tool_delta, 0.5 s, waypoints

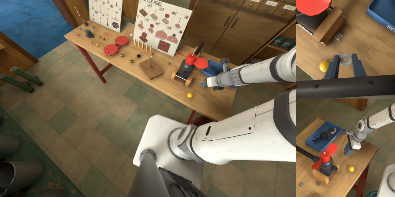R 349 504 335, -5 91 42, 99 -1 14, 27. Camera 602, 0 90 43, 100 0 0

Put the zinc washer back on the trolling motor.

R566443409494500513473
